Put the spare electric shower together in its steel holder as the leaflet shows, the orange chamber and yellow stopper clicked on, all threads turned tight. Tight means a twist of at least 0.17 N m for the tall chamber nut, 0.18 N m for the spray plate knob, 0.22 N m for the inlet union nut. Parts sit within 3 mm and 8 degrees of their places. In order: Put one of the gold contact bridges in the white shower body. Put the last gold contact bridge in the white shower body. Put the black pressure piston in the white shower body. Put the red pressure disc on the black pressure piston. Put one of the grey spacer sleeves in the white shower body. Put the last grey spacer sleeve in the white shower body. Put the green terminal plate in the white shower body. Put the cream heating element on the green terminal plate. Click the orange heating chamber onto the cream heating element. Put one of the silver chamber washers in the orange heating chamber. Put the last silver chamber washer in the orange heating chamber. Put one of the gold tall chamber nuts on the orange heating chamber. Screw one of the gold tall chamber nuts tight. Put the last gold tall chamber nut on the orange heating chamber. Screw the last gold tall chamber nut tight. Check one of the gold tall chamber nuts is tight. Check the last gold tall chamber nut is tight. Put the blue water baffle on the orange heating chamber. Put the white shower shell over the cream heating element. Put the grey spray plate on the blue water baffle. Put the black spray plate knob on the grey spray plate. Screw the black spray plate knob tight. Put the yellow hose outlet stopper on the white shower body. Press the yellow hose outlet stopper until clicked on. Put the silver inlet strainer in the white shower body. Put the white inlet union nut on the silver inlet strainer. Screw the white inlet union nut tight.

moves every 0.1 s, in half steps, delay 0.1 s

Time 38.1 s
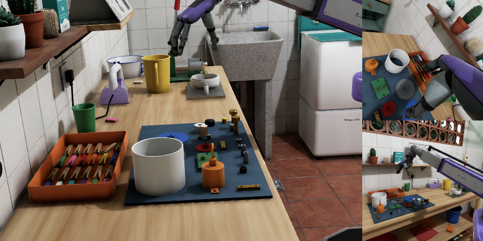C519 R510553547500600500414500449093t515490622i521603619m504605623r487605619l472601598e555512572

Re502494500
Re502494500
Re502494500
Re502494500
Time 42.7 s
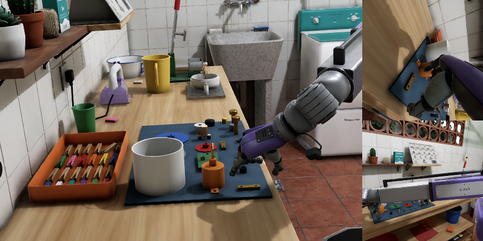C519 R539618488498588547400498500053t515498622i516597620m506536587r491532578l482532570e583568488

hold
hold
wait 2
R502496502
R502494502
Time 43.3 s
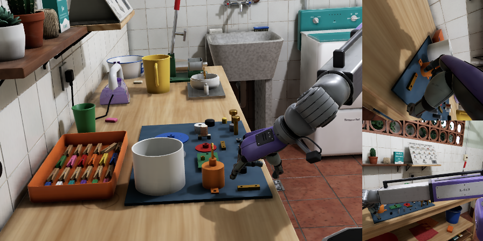C519 R539618488498588547400498500053t515498622i516597620m506536587r491532578l482532570e582568488

hold
hold
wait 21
R500502504t500511500i500496501m500500498r500499498l501500499
R500508504t500499500i500505499m500500499r500500499l501500500
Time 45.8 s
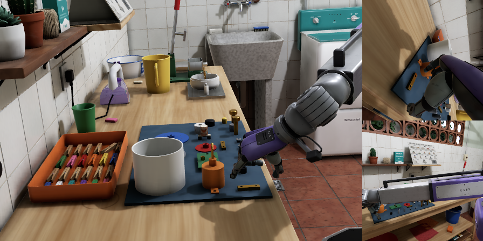C519 R539618488498588547400498500053t515498622i516597620m506536587r491531578l482532570e583568488

R498510504i500503500
R498510502i500502500m500500501
R498510502t500500499i500499500
R500510502t500519500i500484503m500499498r500499497l501500499
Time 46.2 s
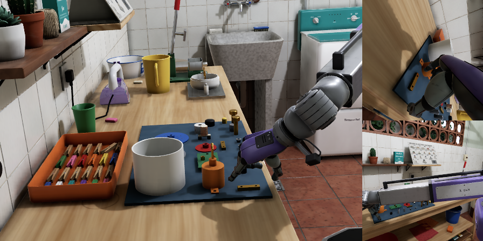C519 R539620488498588547400498500055t515498622i516599620m506536586r491532578l482532570e582570488

R500510504t500499500i500499500m499500500r500499500l500500501
R500508504m500500501r500500501
R500510504r500500501
R502510502
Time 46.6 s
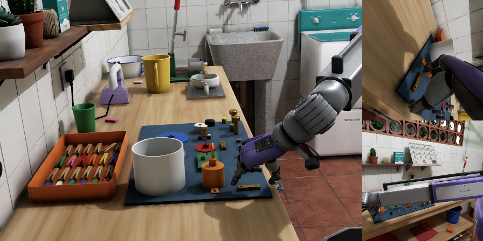C519 R538622488498588547400498500051t515500623i516596621m506536587r491531578l482532570e582572488

R502510502
R502510502
R500510502
R500508502
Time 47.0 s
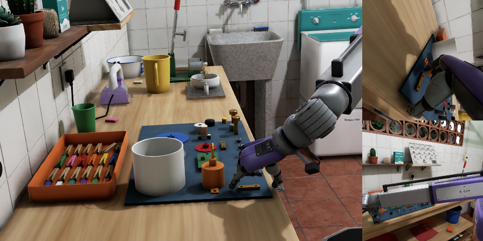C519 R539625488498588547400498500055t515497622i516598620m506536587r491531579l482532570e582575488

R500504502
hold
Ri500499501
hold
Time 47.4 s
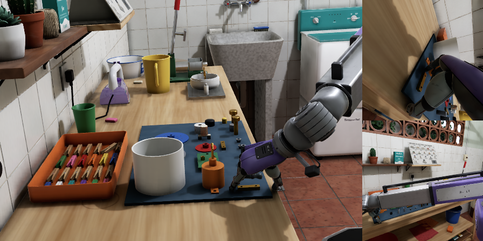C519 R539626488498588547400498499055t515497622i515598620m506536587r491531579l482532570e582575488

hold
hold
R500496504i501499500
R502494504t500501500i501498501
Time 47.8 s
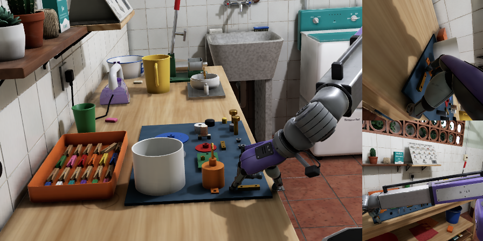C519 R539626488498588547400498499055t515497622i515597620m506536587r491531579l482532570e582575488

R506494505t500505500i500495501
R512494501t500508500i500493502
R516494502t500510500i500491502
R514496502t500504500i500493501
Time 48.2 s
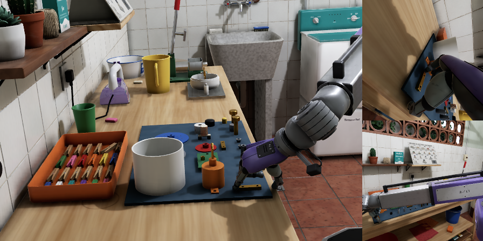C519 R540625488498588547400498499044t515504622i515590622m506536587r491531579l482532570e584574488

R510496501t500502500i500498501
Rt500501500i500498500
hold
Rt500502500i500497501
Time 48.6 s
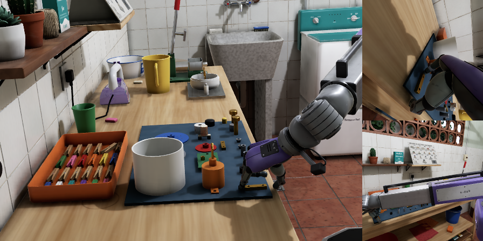C519 R541625488498588547400498500039t515507622i515586622m506536587r491531579l482532570e585574488

Rt500503500i500494501
Ri500491501
Rt500503500i500495500
hold
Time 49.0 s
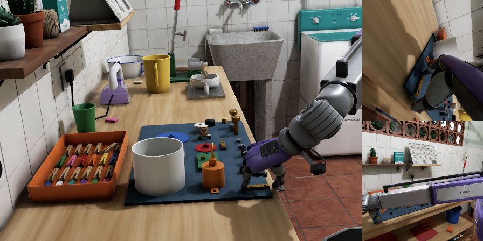C519 R541625488498588547400498500033t515510622i515580623m506536587r491531579l482532570e585574488

Rt500502500
Rt500503500
Rt500503500
Rt500504500i500505500
Rt500504500
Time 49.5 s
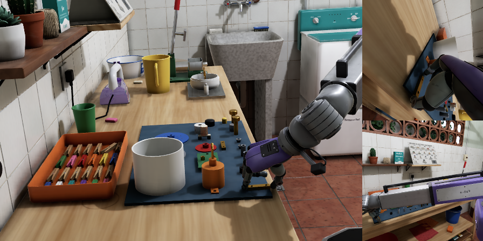C519 R541625488498588547400498500029t515513622i515580623m506536587r491531579l482532570e585574488

Rt500504500
hold
hold
Rt500498499i500499500
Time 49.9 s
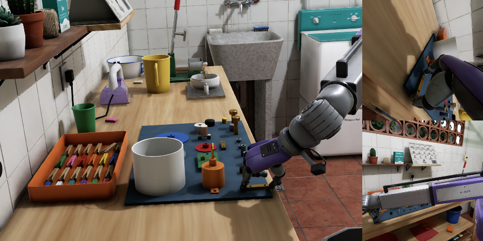C519 R541625488498588547400498500028t515517622i515583623m507536587r491531578l482532570e585574488

Rt500503499i500494500m500500498r500500498l501500499
Rt500508498i500490500m500498496r500499496l501500497
Rt501511498i501487500m500498496r500499496l502499496
Ri501489500m500498496r500499496l502499496
Rt501511498i501488500m500498496r500499496l502500496
Rt500511498m500498496r500499496l501500496
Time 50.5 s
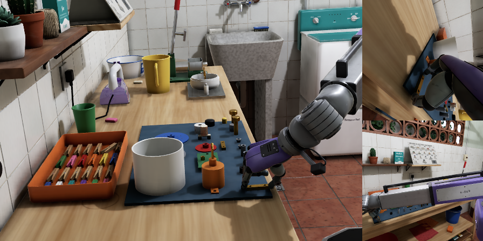C519 R541625488498588547400498500024t516518621i515581623m507534582r491530575l483531566e585574488

Rm500499496r500499496l501499496
Rm500499496r500499496l501499496
R499488506m500499496r500499496
R499470508m500499496r500499496l500500498
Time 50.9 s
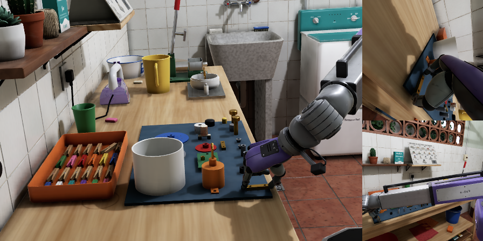C519 R541625488498588547400498499023t515518622i515581623m507532577r492529570l484530560e585574488

R495454528m500499496r500499496
R490446559
R482450591500502500500m500500498r500500497l500501499
R478460608
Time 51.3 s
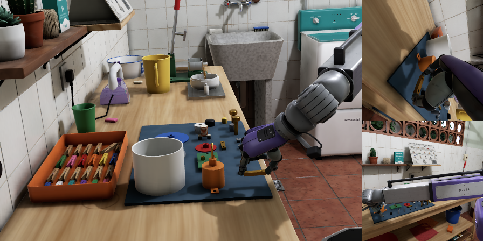C519 R540615498498588547400498500022t515518622i515581623m507531573r492528567l483530558e584566497

R477472616m500501498r500500497
R477478618
R477482620
R475484620
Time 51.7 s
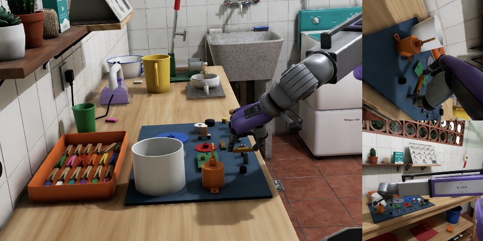C519 R535611521499588547400499500023t515518622i515581623m507532571r492528565l483531557e581562518

R475486620
R475486620502502502500
R477486620
R477486620
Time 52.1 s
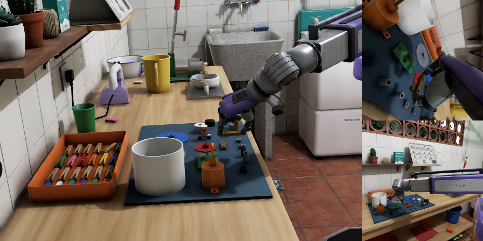C519 R531609544499588547400498501023t515518622i515581623m507532571r492528565l483531557e579560539

R477486620502500500500
R479488620
R481488621
R481488619
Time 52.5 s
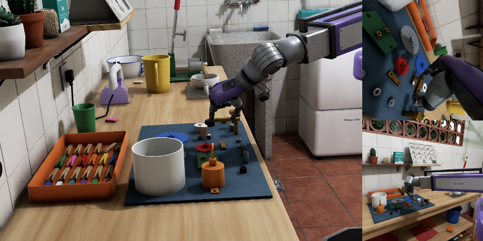C519 R527606568499588547400498501023t515518622i515581623m507532571r492528565l483531557e577558559

R481486619
R483486621502502500500
R487486619
R487488621
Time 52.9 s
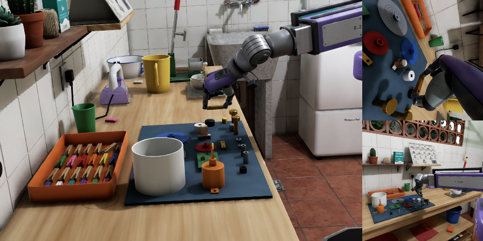C519 R524604588499588548400499501023t515518622i515581623m507532571r492528565l483531557e576556573

R489488620
R489486620
R491486622
R491486622
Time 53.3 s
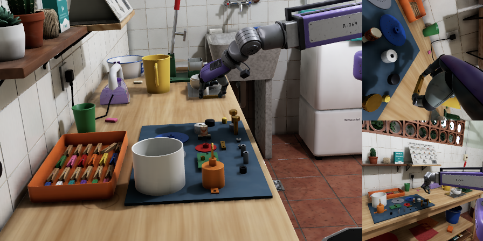C519 R522602612499588548400499502023t515518622i515581623m507532571r492528565l483531557e575554592

R493486620
R495486620504502500500
R497488620
R497488620
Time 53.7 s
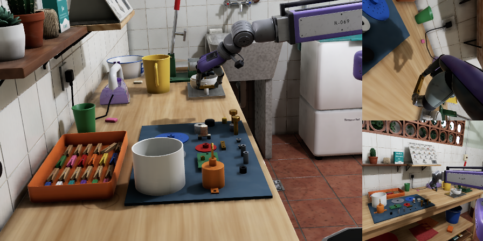C519 R521599639500587549400499502023t515518622i515581623m507532571r492528565l483531557e573552615

R499486619
R501486621
R501486619
R501486619
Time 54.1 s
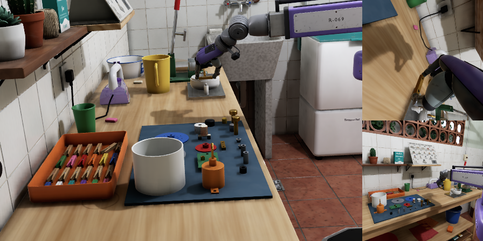C519 R521597663500587549400498502023t515518622i515581623m507532571r492528565l483531557e573550635

R503486619
R505488621
R505488619502502500500
R503488617
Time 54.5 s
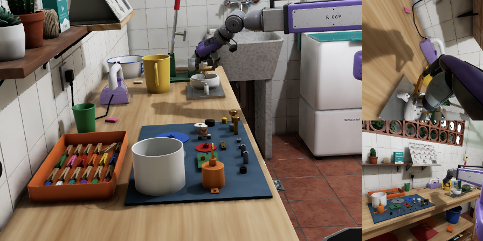C519 R522595687500587549400499503023t515518622i515581623m507532571r492528565l483531557e572549654

R503490619
R503496621
R503512617
R504530611
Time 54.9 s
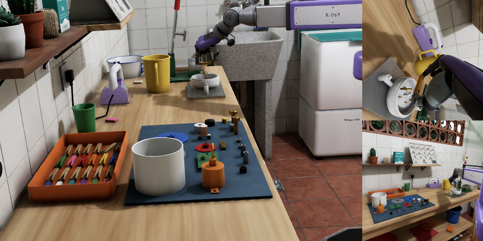C519 R522595710500587549400499503023t515518622i515581623m507532571r492528565l483531557e571549674

R504552595
R502570573
R501574542
R502558518502502502500
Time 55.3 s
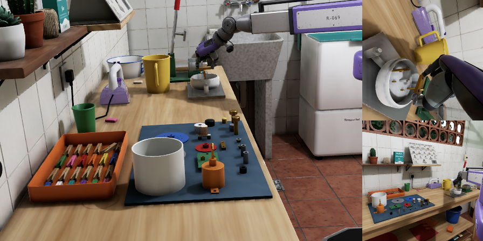C519 R523607726500587549400499503023t515518622i515581623m507532571r492528565l483531557e570559688

R502536504
R500516498502500500500
R500502498
hold
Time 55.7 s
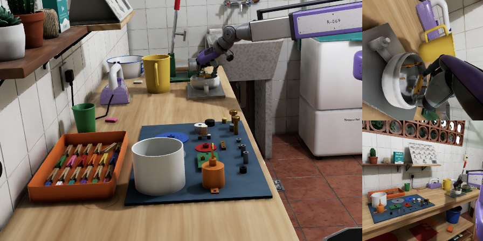C519 R523612727500587550400498503023t515518622i515581623m507532571r492528565l483531557e570564688

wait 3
R498500496
R499500494
hold
Rt502511498m500501499r500501498l501500500
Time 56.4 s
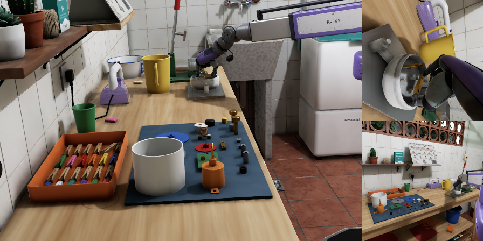C519 R523612726500587550400498503023t515518622i515581623m507532571r492528565l483531557e570564688

hold
hold
R498506498
R498514498500502500500
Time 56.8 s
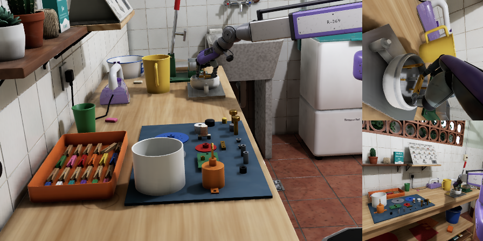C519 R523612726500587550400498503023t516518622i515581623m507533570r492528564l483531556e570564688

R498518498
R500516498
R500508498t500511498
hold
